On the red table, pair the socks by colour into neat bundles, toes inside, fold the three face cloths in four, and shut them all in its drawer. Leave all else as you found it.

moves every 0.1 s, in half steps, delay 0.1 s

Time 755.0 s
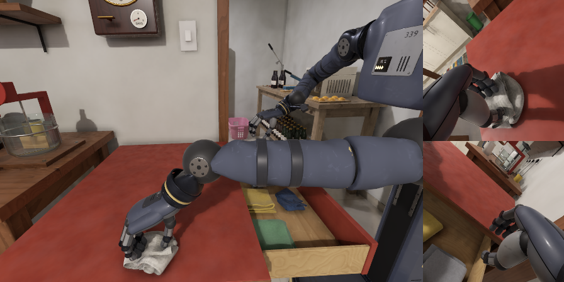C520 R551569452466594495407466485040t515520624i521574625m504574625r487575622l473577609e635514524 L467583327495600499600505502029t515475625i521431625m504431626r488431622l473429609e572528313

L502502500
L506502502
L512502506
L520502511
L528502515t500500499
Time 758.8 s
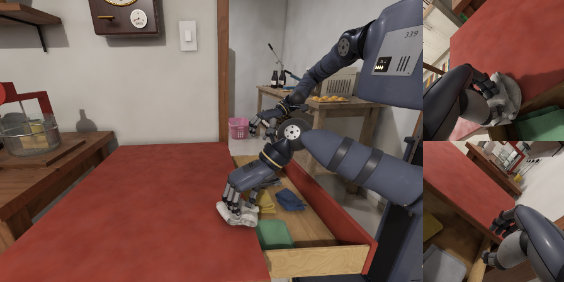C520 R551569452466594495407466485040t515520624i521574625m504574625r487575622l473577609e635514524 L518581355498600500600502502020t515470624i521436625m504435625r487440622l473439609e603550304

L510466500500502510500t500508500i500492500m500493500r500488499l499487500
L520474501499500518500t500504500i500496500m500497500r500492499l500492500
L530482499499500526500t500508500i500492500m500493500r500490500l500490500
L536488501499500534500t500503500i500497500m500497500r500496500l501497500
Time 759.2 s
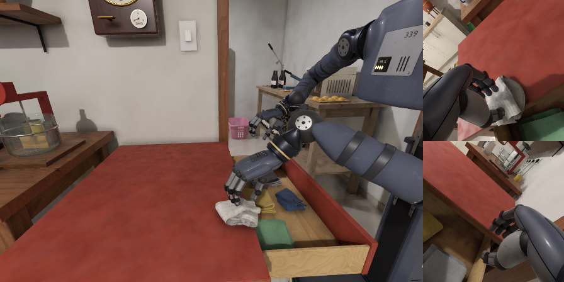C520 R551569452466594495407466485040t515520624i521574625m504574625r487575622l473577609e635514524 L521575355485599500599515502032t515476624i521430625m504430625r487429621l472427609e609551301

L538492501499500536500t500507500i500493500m500493500r500493500l500493500
L538496501499500536500t500503500i500497500m500497500r500497500l500498500
L534502501499500534500t500506500i500494500m500494500r500494500l500494500e568508486
L532506503499498532500i500497500m500497500r500497500l500497500e566508492
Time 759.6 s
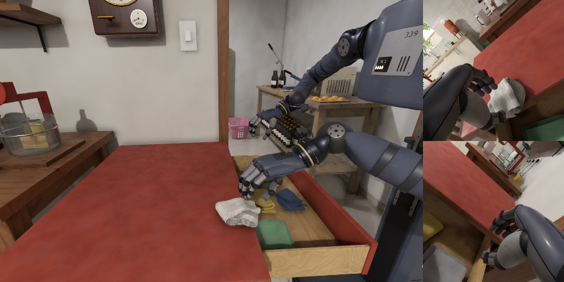C520 R551569452466594495407466485040t515520624i521574625m504574625r487575622l473577609e635514524 L528574355460592499592540502044t515482624i521423626m504423625r487423622l472421609e624553297

L530510503499498532500t500506500i500495500m500495500r500495500l500495500
L530514503499498532500t500503500i500497500
L526518501499498532500t500504500i500496500m500496500r500495500l500496500
L522518501499498532500t500503500i500497500m500497500l500497500
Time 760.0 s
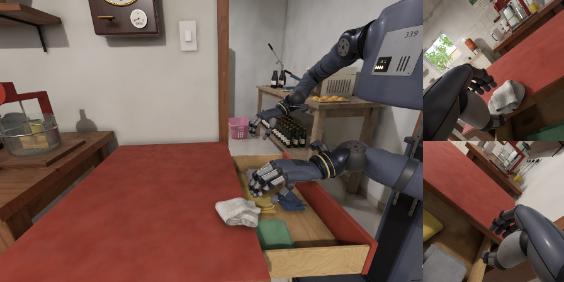C520 R551569452466594495407466485040t515520624i521574625m504574625r487575622l473577609e635514524 L533576356440580498580560503054t515487624i521419626m504418625r487418622l472416609e638555299

L514522500497498530500t500504500i500496500m500496500r500496500l500497500
L508526500497500530500t500504500i500497500l500497500
L504532500499500528500r500498500
L502534500499500524500i500499500m500499500
